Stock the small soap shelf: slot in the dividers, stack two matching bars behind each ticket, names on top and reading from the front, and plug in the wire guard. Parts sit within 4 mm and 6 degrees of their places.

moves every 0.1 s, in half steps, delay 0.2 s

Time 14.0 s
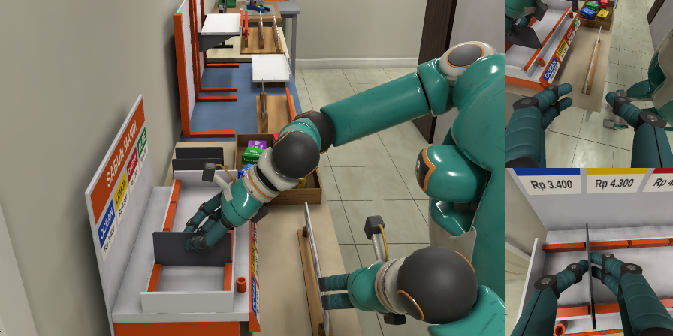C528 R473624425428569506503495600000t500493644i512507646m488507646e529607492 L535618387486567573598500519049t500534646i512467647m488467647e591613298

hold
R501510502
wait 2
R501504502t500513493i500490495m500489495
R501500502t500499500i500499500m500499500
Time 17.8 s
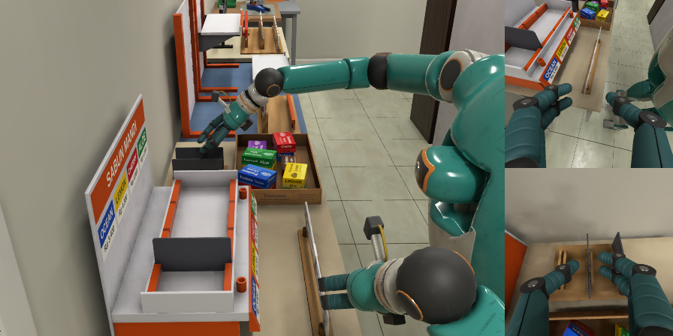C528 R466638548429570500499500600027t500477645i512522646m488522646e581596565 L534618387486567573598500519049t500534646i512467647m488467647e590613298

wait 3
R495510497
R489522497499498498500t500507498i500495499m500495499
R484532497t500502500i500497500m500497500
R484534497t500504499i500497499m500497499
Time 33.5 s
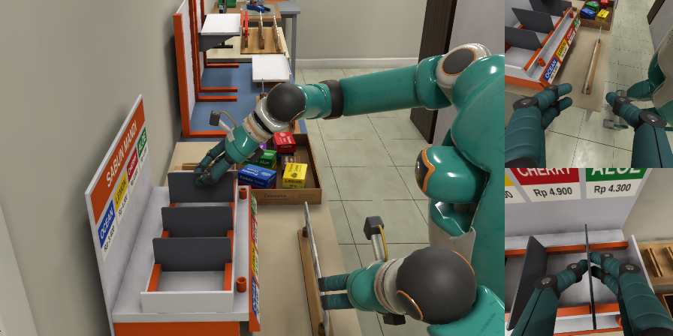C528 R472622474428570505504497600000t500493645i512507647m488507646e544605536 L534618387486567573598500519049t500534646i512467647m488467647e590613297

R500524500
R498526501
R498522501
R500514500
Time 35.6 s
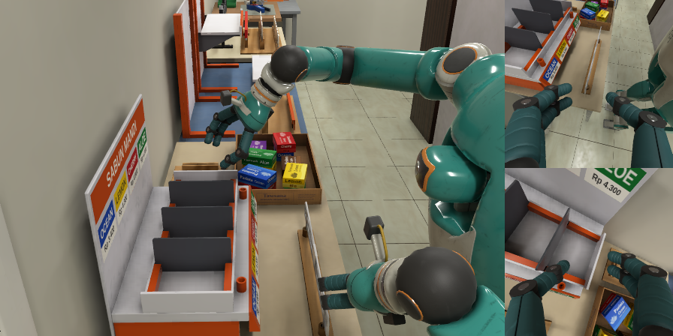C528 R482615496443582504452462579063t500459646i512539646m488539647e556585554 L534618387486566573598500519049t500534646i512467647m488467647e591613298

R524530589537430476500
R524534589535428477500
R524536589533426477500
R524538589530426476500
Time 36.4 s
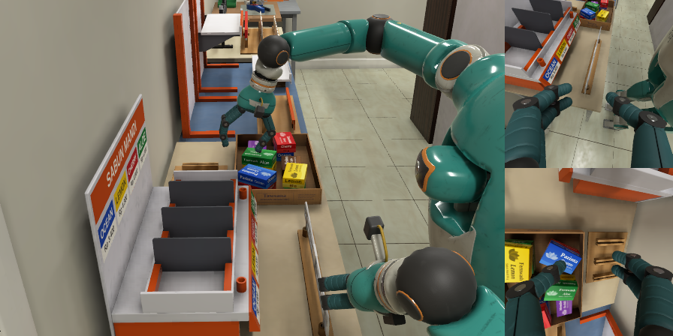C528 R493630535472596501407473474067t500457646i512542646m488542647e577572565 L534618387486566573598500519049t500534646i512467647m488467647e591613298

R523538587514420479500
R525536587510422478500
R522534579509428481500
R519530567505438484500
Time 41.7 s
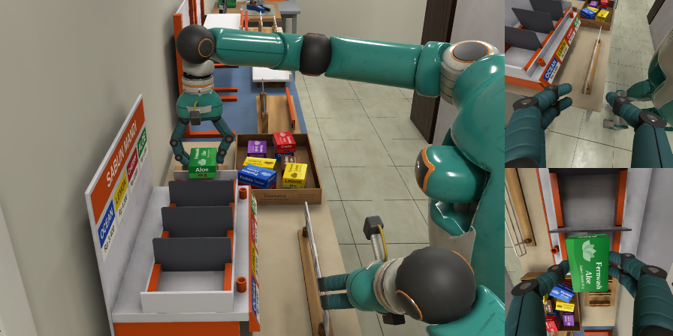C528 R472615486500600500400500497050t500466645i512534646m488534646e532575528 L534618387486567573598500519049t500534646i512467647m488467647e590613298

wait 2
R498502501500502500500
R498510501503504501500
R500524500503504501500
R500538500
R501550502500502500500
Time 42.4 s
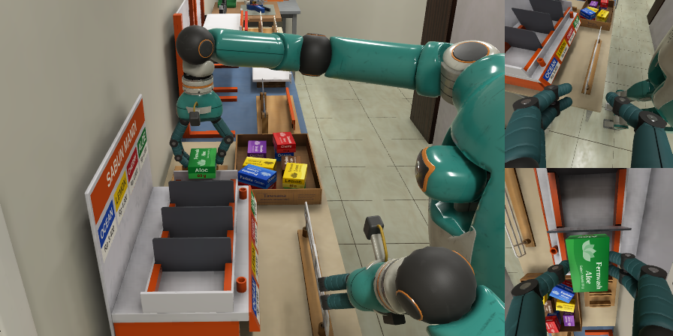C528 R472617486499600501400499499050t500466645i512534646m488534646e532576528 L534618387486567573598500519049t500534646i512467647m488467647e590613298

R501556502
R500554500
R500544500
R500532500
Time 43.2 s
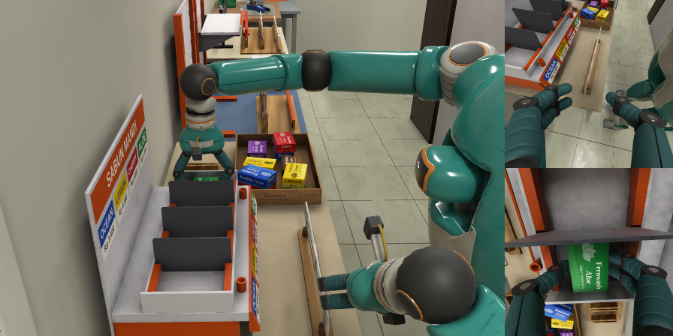C528 R472633486499600501400499500051t500466645i512534646m488534647e533584529 L534618387486567573598500519049t500534646i512467647m488467647e590613298

Rt500497500i500503500m500503500
Rt500496500i500504500m500504500
Rt500491500i500508500m500508500
hold
hold
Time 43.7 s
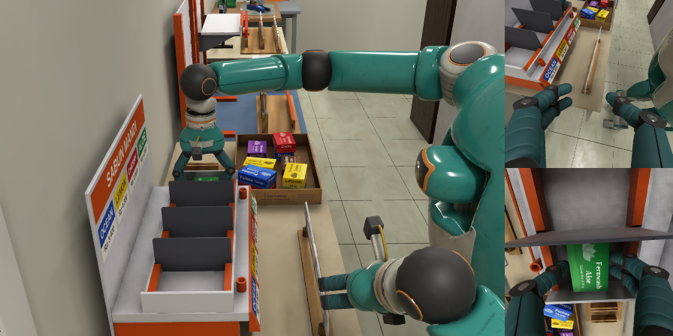C528 R472633486499600501400499500061t500460646i512539646m488539647e533584529 L534618387486567573598500519049t500534646i512467647m488467647e590613298

R500476500
R501454502500498500500
R505442509500490500500
R511448522500480500500t500501500i500499500m500499500
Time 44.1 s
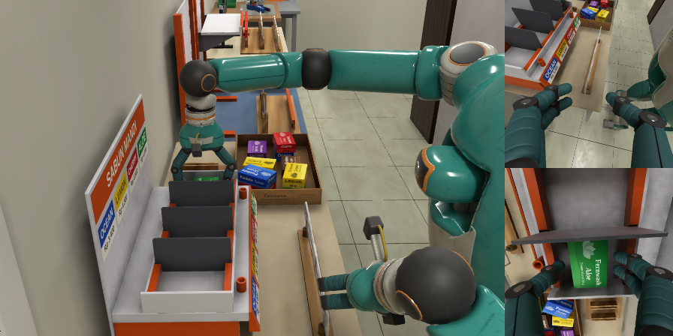C528 R472628486499600501400499499071t500455646i512543646m488544647e533582529 L534618387486566573598500519049t500534646i512467647m488467647e590613298

R521460540500464500500t500505500i500496500m500497500e520472536
R530478558499448498500t500501500i500499500m500499500
R540496574499434498500t500504500i500497500m500497500
R545510584499424498500t500499500i500501500m500500499
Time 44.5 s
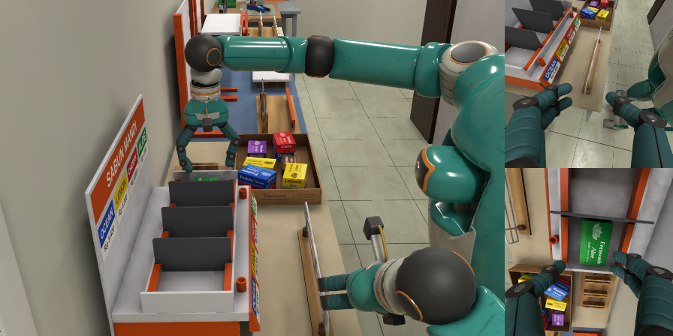C528 R476620494499600501404499473067t500458646i512542646m488542647e537577536 L534619387486566573598500519049t500534646i512467647m488467647e590613298

R546520588499424498500m500500499
R546526588499430498500i500501500m500501500
R548538586500444500500
R548548586500458500500
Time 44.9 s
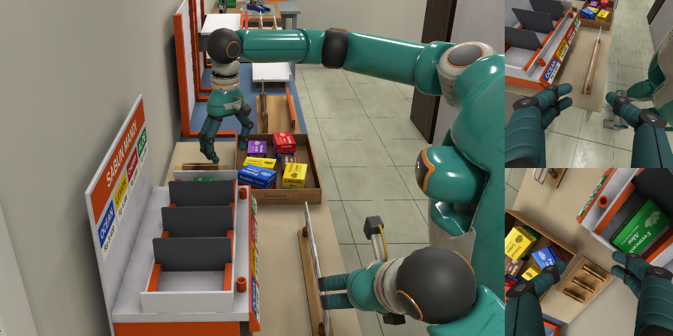C528 R486623513500600501431500427067t500457646i512542646m488542646e550576550 L534618387486566573598500519049t500534646i512467647m488467647e590613298

R545556584499476498500
R541558577499490498500
R535552565
R528540550e539490519
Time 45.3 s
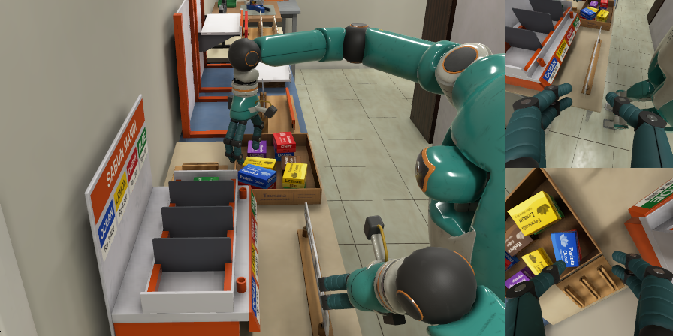C528 R496635531500600500448500415068t500457646i512542646m488542646e565577560 L534618387486566573598500519049t500534646i512467647m488467647e590613298

R519528534
R510516520500500500500
R505508509
hold
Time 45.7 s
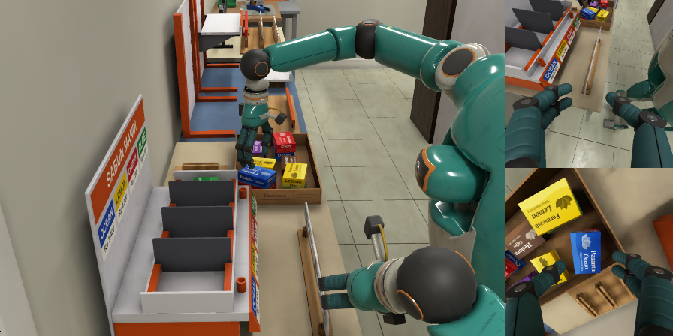C528 R500642539500600500448500415068t500457646i512542646m488542646e570575563 L534618387486566573598500519049t500534646i512467647m488467647e590613298

hold
R500510500
R501520502
R501528504
R501530502
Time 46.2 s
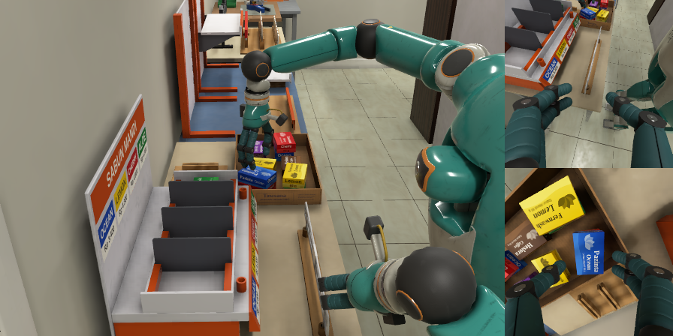C528 R500643539500600500448500415068t500457646i512542646m488542646e571576563 L534618387486566573598500519049t500534646i512467647m488467647e590613298

R501532502
R501530502t500504500i500496500m500496500
R502526499t500512500i500488500m500488500
R502522499t500512500i500488500m500488500
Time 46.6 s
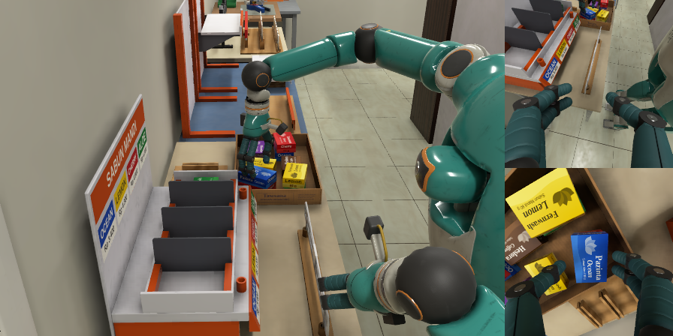C528 R500650540500600500448500415067t500457646i512542646m488542646e570579563 L534618387486567573598500519049t500534646i512467647m488467647e590613298

R500514500t500501500i500499500m500499500
Rt500500499i500501500m500501500
Rt500504498i500498499m500498499
Rt500506498i500496499m500496499
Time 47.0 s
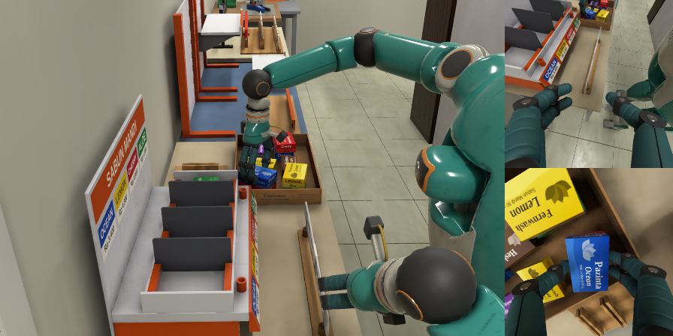C528 R501654540500600500448500415054t500464646i512535647m488535647e570580563 L534618387486567573598500519049t500534646i512467647m488467647e590613298

Rt500509499i500492499m500492499
hold
R500496500
R500484500
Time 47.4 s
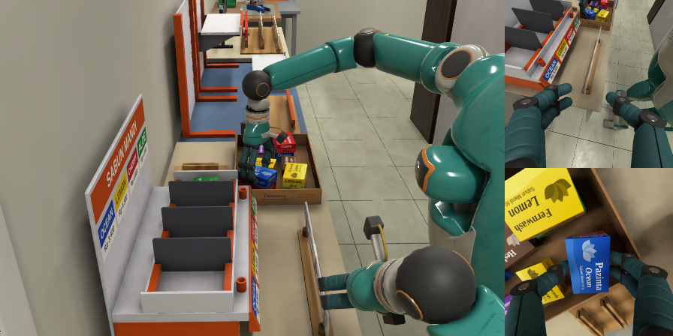C528 R501654540500600500448500415051t500466645i512534646m488534646e570581563 L534618387486567573598500519049t500534646i512467647m488467647e590613298

R499470498
R497452490500504500500
R496440480500508500500
R490430461500516500500
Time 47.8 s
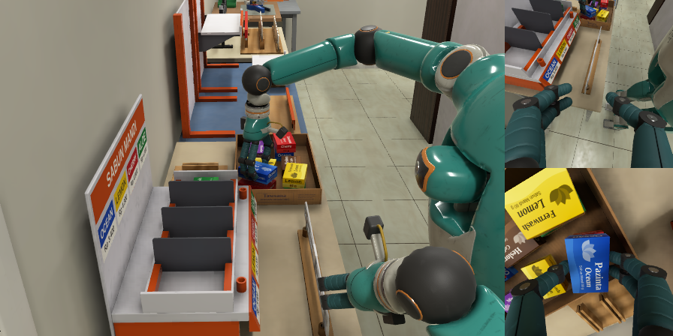C528 R500648539500600500447500415051t500466645i512534646m488534646e570578563 L534618387486567573598500519049t500534646i512467647m488467647e590613298

R486426442500522500500
R482426422499528498500
R480428410499534498500e447490472
R478432402500536500500
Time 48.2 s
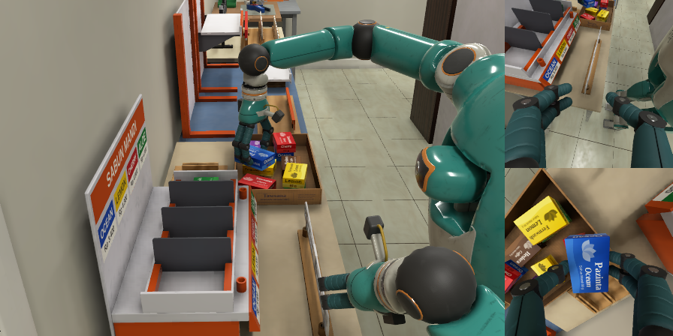C528 R498632527500600500434500425050t500466645i512534646m488534646e565575560 L534618387486567573598500519049t500534646i512467647m488467647e590613298

R477438398500538500500
R476444396500540500500
R477454394499542498500
R476466388499542498500
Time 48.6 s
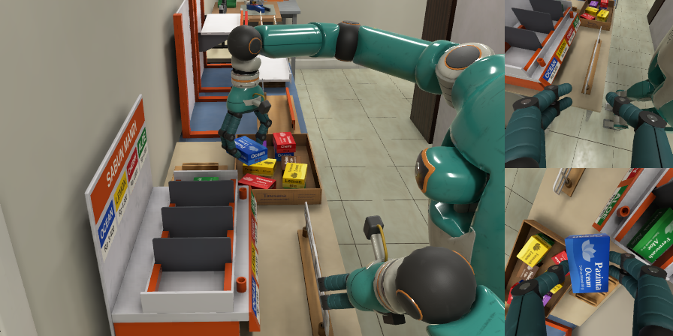C528 R493618505500600500416500446050t500466645i512534646m488534646e551574551 L534618387486567573598500519049t500534646i512467647m488467647e590613297

R474476384500544500500e436478428
R474486382500544500500e440474422
R474492384500542500500e443488417
R476502382500536500500e444502408
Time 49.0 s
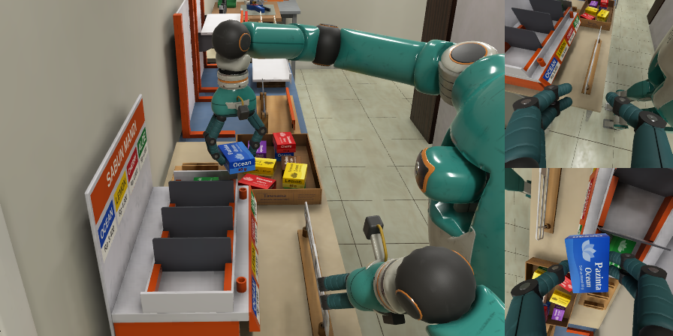C528 R488612481500600500403500475050t500466645i512534646m488534646e537571535 L534618387486567573598500519049t500534646i512467647m488467647e590613298

R473500381500530500500e451500404
R473498381498520501500
R474500382499510503500
R474498382501504502500
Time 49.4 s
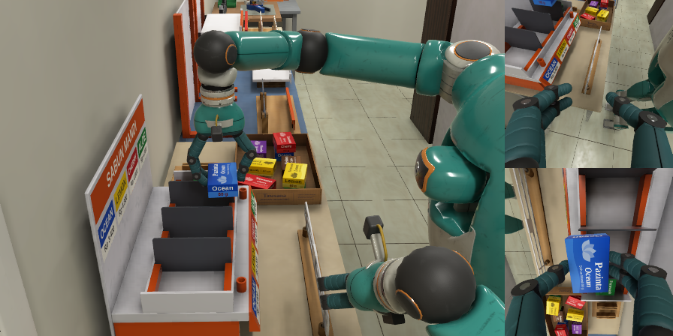C528 R482613455501600500400501497050t500466645i512534646m488534646e526571514 L534619387486567573598500519049t500534646i512467647m488467647e590613298

R476500382
R477504386
R477506394
R480508410
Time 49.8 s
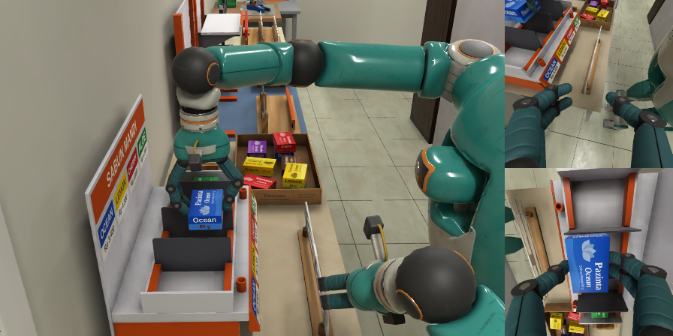C528 R477613429501600500400501499050t500466645i512534646m488534646e521569488 L534618387486567573598500519049t500534646i512467647m488467647e590613297

R484508429
R488506454
R492504473
R496502489
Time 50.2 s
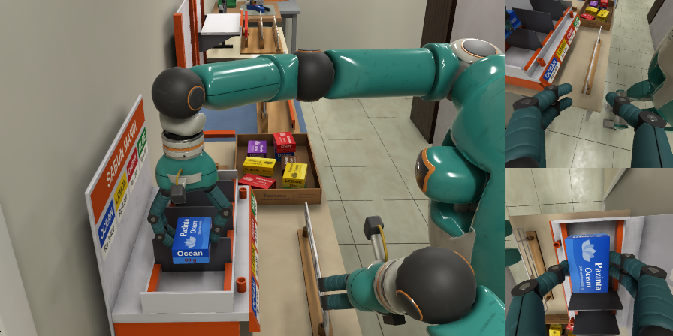C528 R474614414501600500400501499050t500466645i512534646m488534646e524568467 L534618387486567573598500519049t500534646i512467647m488467647e590613297

hold
hold
hold
hold
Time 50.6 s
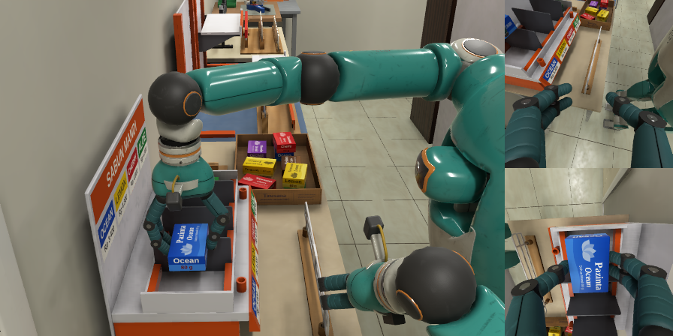C528 R473615412500600500400500499050t500466645i512534646m488534646e525568465 L534618387486567573598500519049t500534646i512467647m488467647e590613298

hold
R499506503
R497516503
R497530503
R499542503
R498552501e499524509
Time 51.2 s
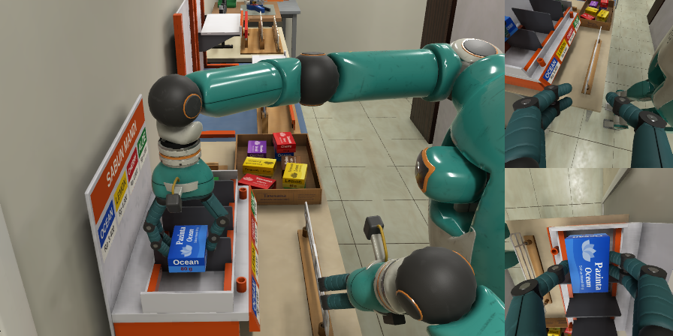C528 R473617412500600500400500499050t500466645i512534646m488534646e524570466 L534618387486567573598500519049t500534646i512467647m488467647e590613298

R500558500e500526506
R500552500e501526504
R502542499e501522502
R500530500
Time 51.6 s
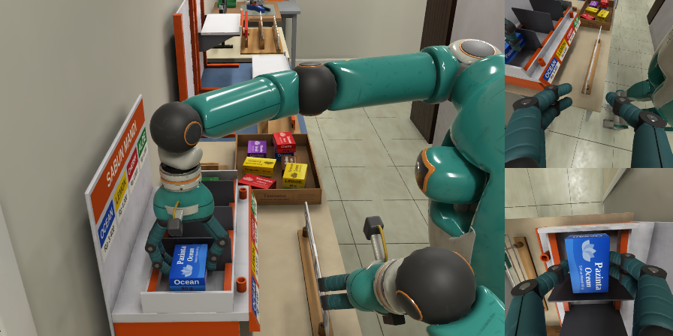C528 R473629413500600500400500499050t500466645i512534646m488534646e524576467 L534618387486567573598500519049t500534646i512467647m488467647e590613297

R500518500t500507499i500495500m500495500
Rt500502500i500498500m500498500
R500498500t500499500i500501500m500501500
Rt500498500i500502500m500502500
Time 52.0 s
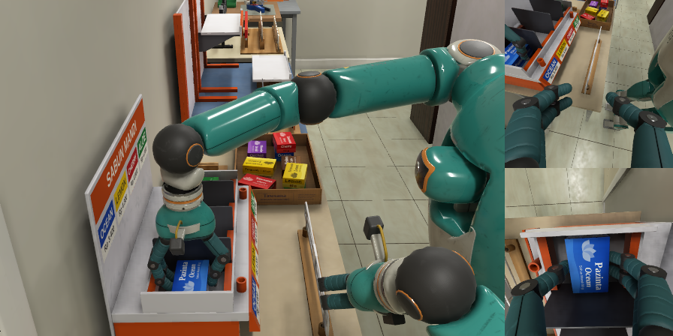C528 R473634413500600500400500499051t500466645i512534646m488534646e524578467 L534618387486567573598500519049t500534646i512467647m488467647e590613298

Rt500497500i500503500m500503500
Rt500496500i500504500m500504500
Rt500491500i500508500m500508500
hold
hold
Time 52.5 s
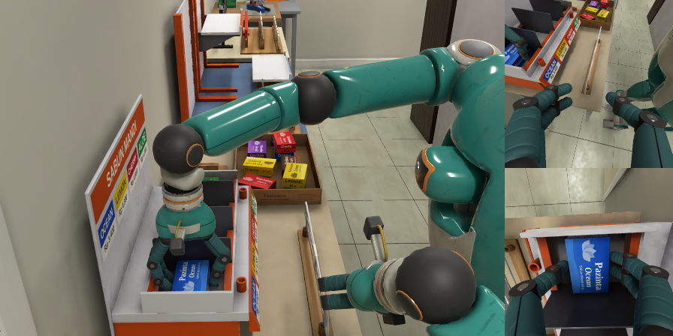C528 R473634413500600500400500499061t500460646i512539647m488539647e524578467 L534618387486567573598500519049t500534646i512467647m488467647e590613298

R500476500
R501450502
R506434513
R511434528500502500500t500501500i500499500m500499500
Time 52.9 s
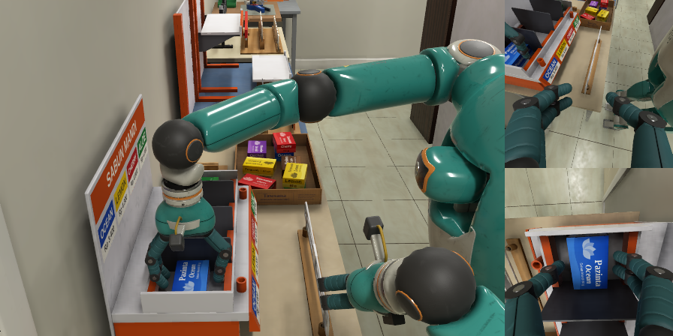C528 R473629413500600500400500499071t500455645i512543646m488543647e524575467 L534618387486566573598500519049t500534646i512467647m488467647e590613298

R519442553500504500500t500505500i500497500m500497500
R530456575500504500500t500501500i500499500m500499500
R540474596499504498500t500504500i500497500m500497500e494496623
R545486610499504498500t500499500i500500501m500500501
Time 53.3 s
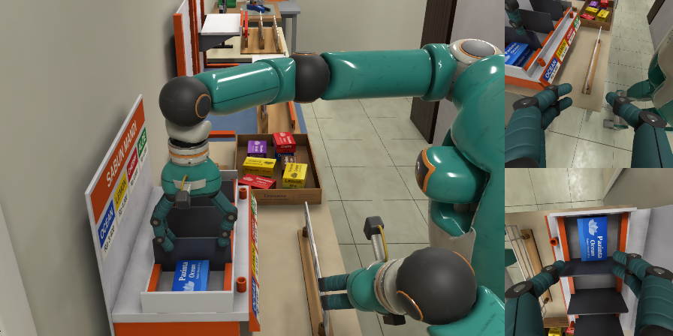C528 R477616423499600500400499501067t500458645i512542646m488542647e522571482 L534618387486566573598500519049t500534646i512467647m488467647e590613298

R548496615499504498500i500501500m500501500
R548500615499506498500i500501500m500501500
R548500615
R546500615501504497500
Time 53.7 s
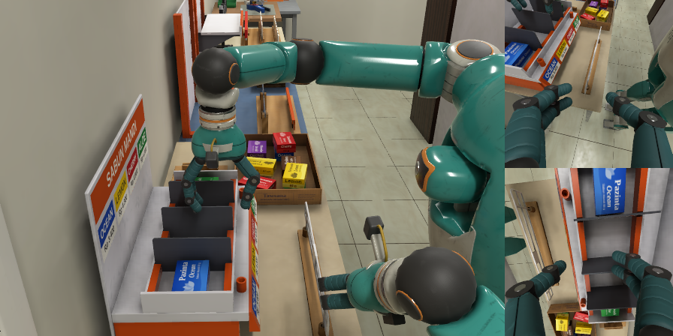C528 R487615448499600499400499505068t500457645i512542647m488542647e525573511 L534618387486566573598500519049t500534646i512467647m488467647e590613298

R546504614501506497500e554496607
R546506614
R547514611499504498500
R547524611499506498500
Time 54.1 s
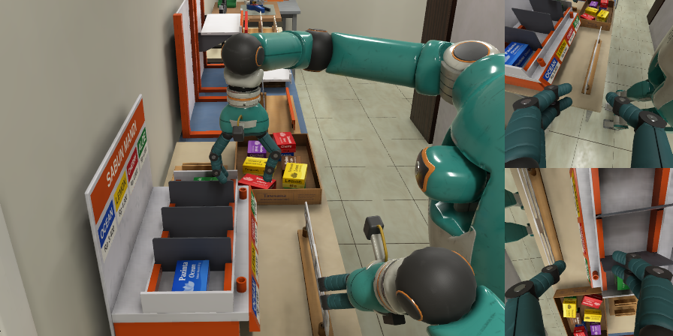C528 R497615472499600500400499508068t500457645i512542647m488542647e536572535 L534618387486566573598500519049t500534646i512467647m488467647e591613298

R545534610
R544542608502504499500
R543546606502506499500
R543546606
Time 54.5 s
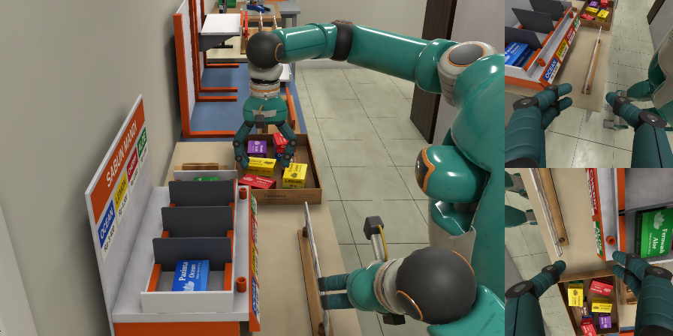C528 R507622496500600500401500511068t500457645i512542647m488542647e555572554 L534618387486566573598500519049t500534646i512467647m488467647e591613298

R543546606500504500500
R543546604500504500500
R542546602500504500500
R539544597500504500500
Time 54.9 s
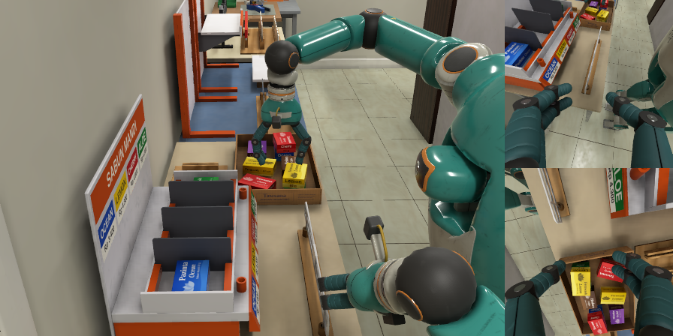C528 R516633519500600500401500515068t500457645i512542647m488542647e576567564 L534618387486566573598500519049t500534646i512467647m488467647e591613298

R534536584502504499500
R527528565502504499500
R518520545
R510512526
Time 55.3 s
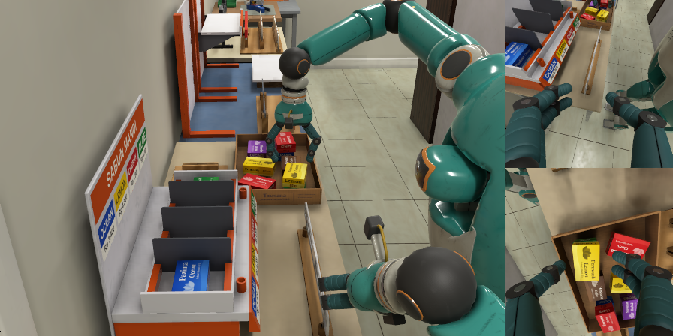C528 R523641537500600500402500518068t500457645i512542647m488542647e588559567 L534618387486566573598500519049t500534646i512467647m488467647e590613298

R504504511
hold
R500500500
hold
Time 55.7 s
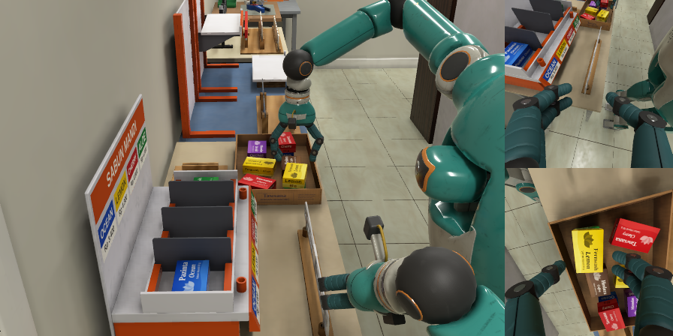C528 R525642541500600500402500518068t500457645i512542647m488542647e590558567 L534618387486567573598500519049t500534646i512467647m488467647e590613298

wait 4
R501510497
R501520496
R500526494
R499530496
R501530497
R502530499t500504500i500496500m500496500
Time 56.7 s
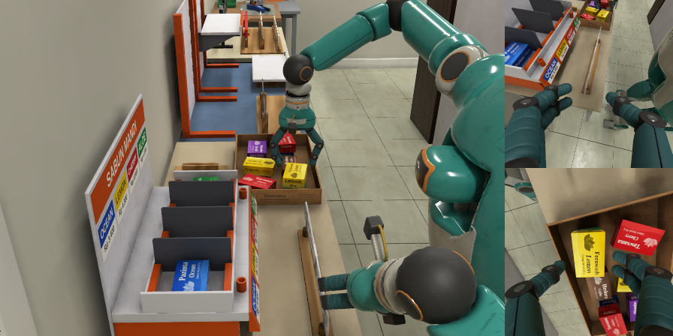C528 R525647540500600500402500518068t500457645i512542647m488542647e588561567 L534618387486567573598500519049t500534646i512467647m488467647e590613298

R500526500t500512500i500488500m500488500
R500520500t500512500i500488500m500488500
R500510500t500502500i500498500m500498500
R500506500t500503499i500498499m500498499
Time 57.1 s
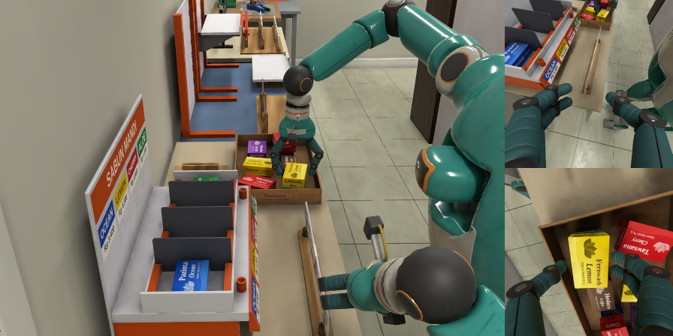C528 R525653540500600500402500518055t500464646i512536647m488536647e587564567 L534618387486567573598500519049t500534646i512467647m488467647e590613298

Rt500507498i500495499m500496499
Rm500494499
Rt500509499i500492499m500493499
hold
